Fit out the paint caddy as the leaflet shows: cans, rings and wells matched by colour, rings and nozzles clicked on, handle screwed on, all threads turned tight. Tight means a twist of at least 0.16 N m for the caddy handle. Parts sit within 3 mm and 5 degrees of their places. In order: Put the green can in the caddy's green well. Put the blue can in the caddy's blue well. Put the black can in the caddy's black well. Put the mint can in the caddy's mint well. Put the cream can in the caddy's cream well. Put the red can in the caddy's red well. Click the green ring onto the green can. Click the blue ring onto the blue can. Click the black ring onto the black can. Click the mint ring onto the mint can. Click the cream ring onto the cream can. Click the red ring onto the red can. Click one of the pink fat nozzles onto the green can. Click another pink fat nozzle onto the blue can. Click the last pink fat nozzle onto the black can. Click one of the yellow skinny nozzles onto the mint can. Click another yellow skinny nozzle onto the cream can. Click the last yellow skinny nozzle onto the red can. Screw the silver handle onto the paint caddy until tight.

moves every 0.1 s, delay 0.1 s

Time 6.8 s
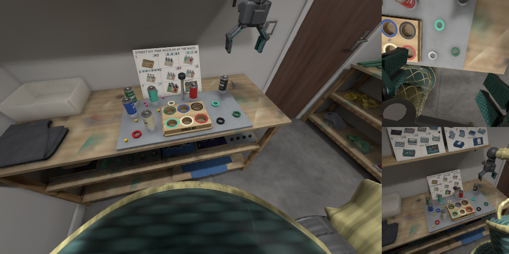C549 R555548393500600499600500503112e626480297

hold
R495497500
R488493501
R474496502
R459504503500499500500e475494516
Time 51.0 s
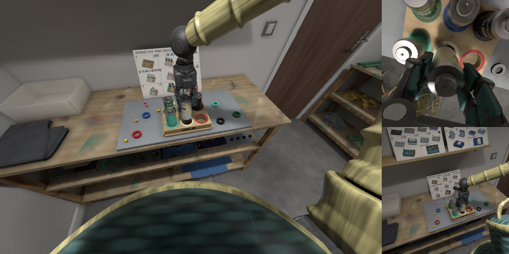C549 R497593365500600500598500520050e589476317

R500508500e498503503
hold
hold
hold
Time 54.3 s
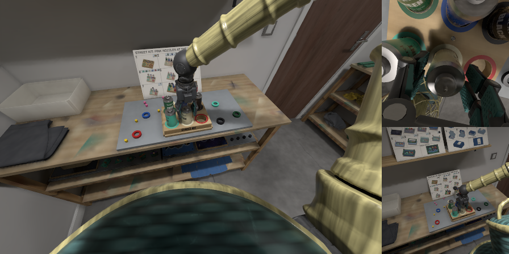C549 R497606365500600500598500520062e585478322

R500467502e511493488
R501459506500502500500e513492486
R504462519500511500500e506492488
R506470533499522500506e495493493
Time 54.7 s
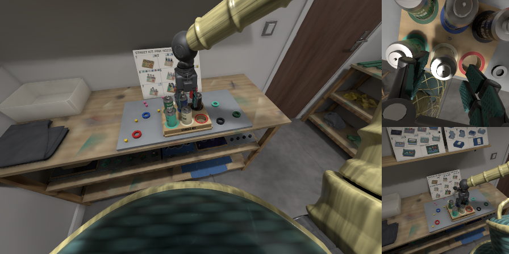C549 R498590369500600501599500514062e589475317

R507479543499532500500e486494497
R507485546500538500500e479494500
R507487546500540500500e475495502
R508487546500539500500e473496503
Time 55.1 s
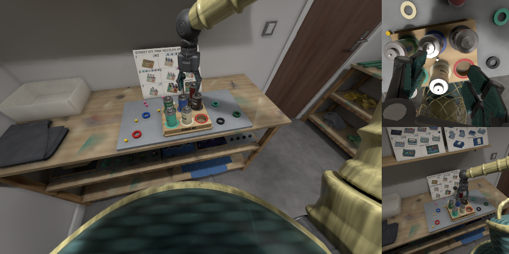C549 R501582389499600499592500461068e581473317

R508488547501540499500e472498504
R508488547501540499500e471500506
R508489546501540500500e471502509
R507494545501537500500e472506512
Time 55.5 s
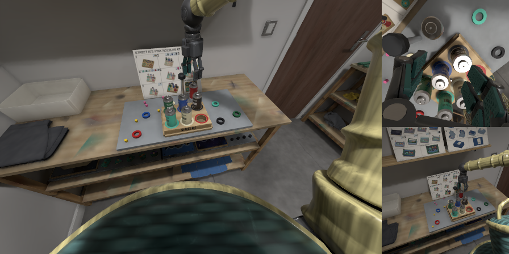C549 R505577409500600499553499415068e570473320

R505513537501523500500
R503533526501509500500
R501540514
R500536506e496514515
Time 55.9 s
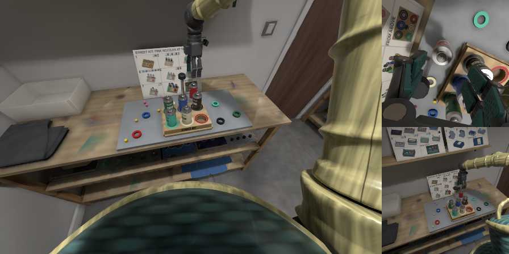C549 R506587421500600499533499405068e562480328

R499526502e498510511
R499517501e498506507
R499509500e499503503
Re499501501
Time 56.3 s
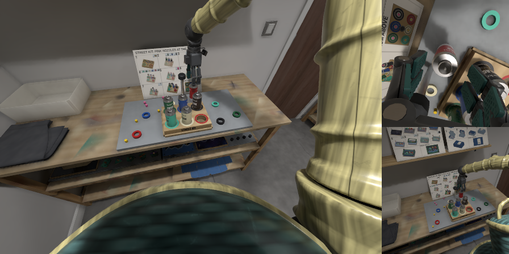C549 R506596422500600500533500406068e562483331

hold
hold
R500509500
R500519500
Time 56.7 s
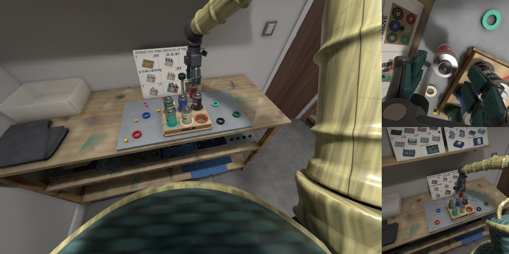C549 R506597422500600500533500406068e561483332

R500525500
R500525500e498510509
R500520500e499509508
R500513500e499506505
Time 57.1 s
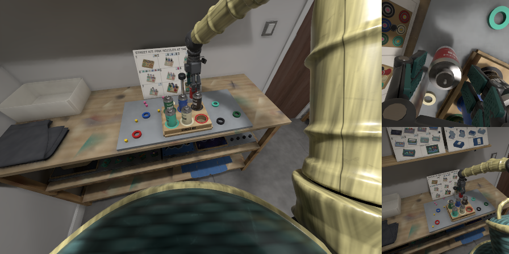C549 R506607422500600500533500406068e560487335

R500507500e499503503
Re500501501
hold
R500499499500500500472
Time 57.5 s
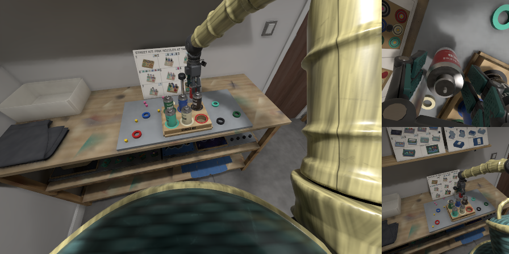C549 R506609423500600500533500406068e560488336

hold
hold
R499500500
hold
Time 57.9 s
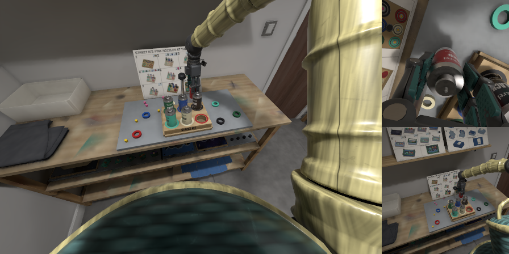C549 R506609422500600500533500406049e560488336

hold
R500490499
R501479498
R504465495e509485486
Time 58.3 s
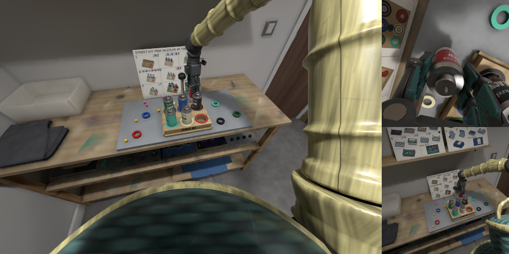C549 R506605422500600500533500406049e561486334

R510457491500499500500e515481481
R521460484500491499500e527480478
R531470477500481499500
R538484472499472500500
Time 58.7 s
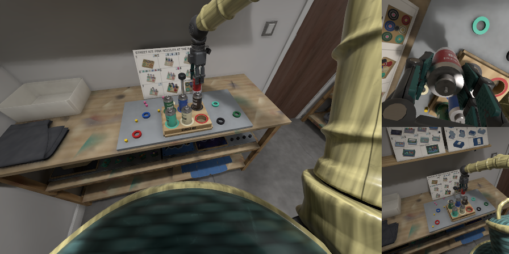C549 R515589416500600501547501411049e572478325

R539495468499465500500
R534502462499462500500e557501481
R524503456499462499500e552503481
R507504452499462499500e540502483
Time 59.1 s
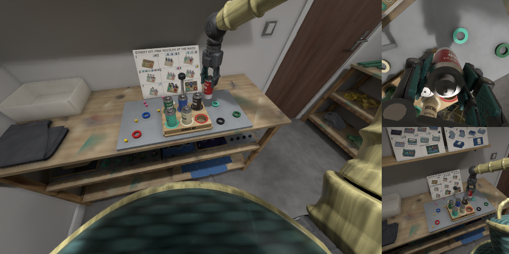C549 R529589399500600501586500449049e595476315

R492504451499462499500e528502487
R480504453499462499500e519503493
R475504456499464500500e512503498
R476505462499472500500e505502500
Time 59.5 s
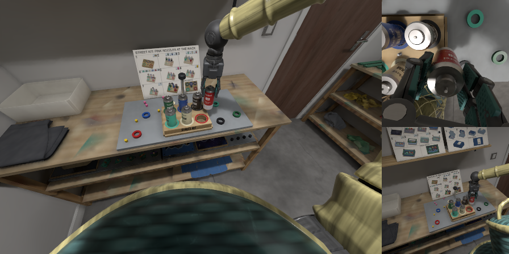C549 R522591379500600501600500503049e605477311

R480507469499481500500e500502502
R486509480499490500500
R493510490
R497507497500500501500
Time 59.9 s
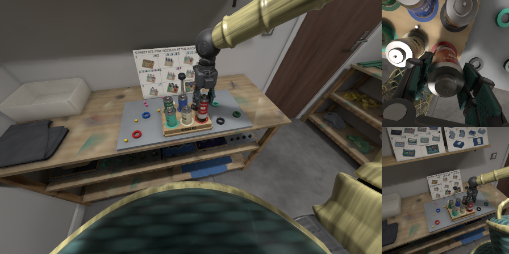C549 R517595370501600500598499521049e604477313

R499502499
hold
hold
R500503500
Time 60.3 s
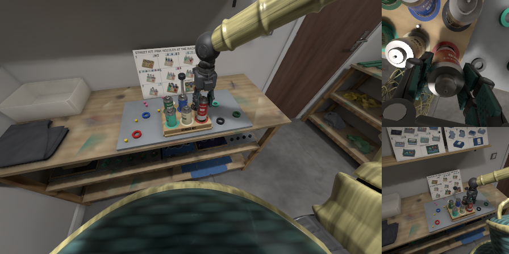C549 R516595370500600500598500520049e604478313

R500507500
R500508500
R500508500
R500508500
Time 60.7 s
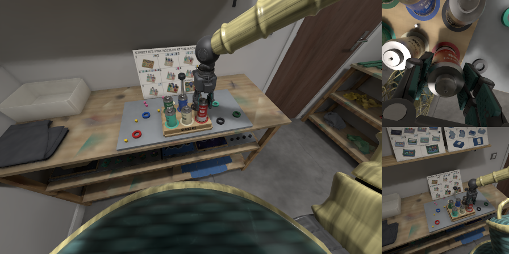C549 R517599370500600500598500520049e603478314

R500510500
R500512500e499505507
R500512500
R500512500
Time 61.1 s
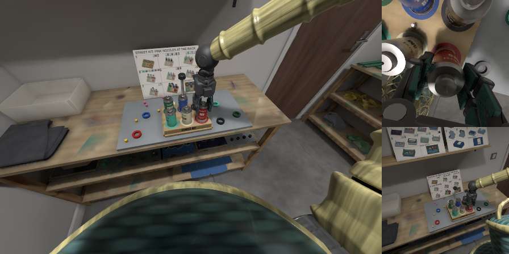C549 R517604370500600500598500520049e602480317

R499510499
R499505499
hold
hold
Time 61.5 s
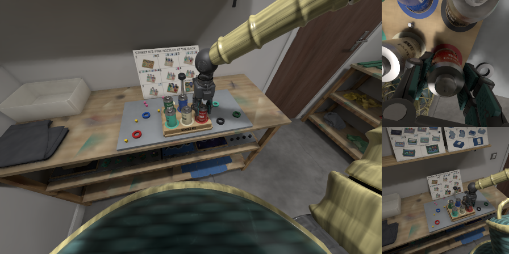C549 R517607370500600500598500520049e601480318

R500499500
hold
hold
hold
R499500500500500500512
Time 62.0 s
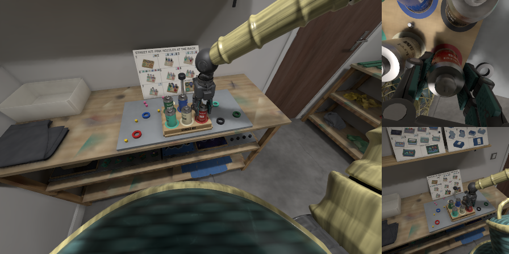C549 R517607370500600500598500520049e601480318

hold
hold
hold
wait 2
R500491499
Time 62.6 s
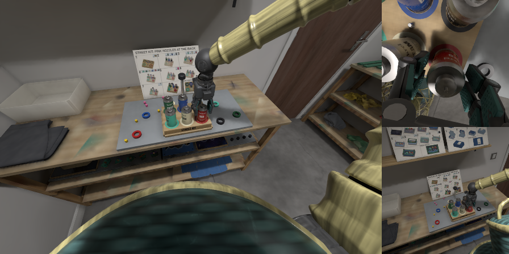C549 R516607370500600500598500520062e600481318

R501480499
R504466501e513493485
R510460503e519494481
R525469508e526499481
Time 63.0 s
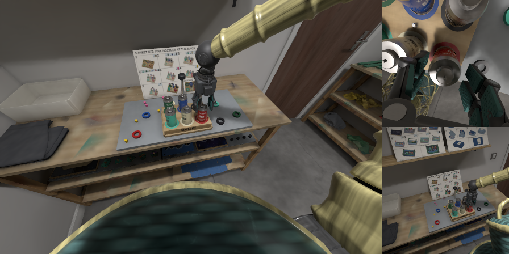C549 R518596370500600500598500520061e606478311

R538485512e531507485
R545503515e531513492
R545517515e529516497
R544524514e526517499
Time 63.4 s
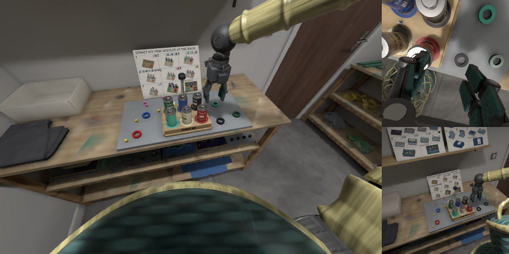C549 R534592375499600500598501520061e619483307

R544525514e525518499
R544525514500500499500e524518499
R544526513e523518499
R541528513e521519500
